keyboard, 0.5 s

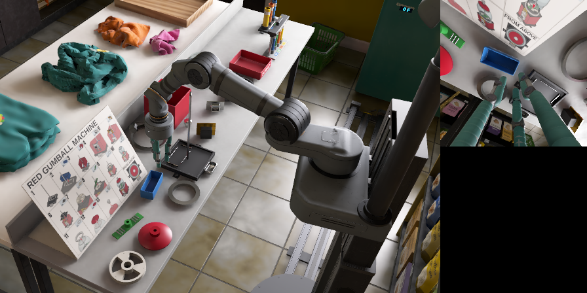R -122 1252 1260, 2 100 -1, -78 2 62, 34. Base. Camera 1362, 5 68 73, 100 -8 0

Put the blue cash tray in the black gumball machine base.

> a9 f19 w1 e4
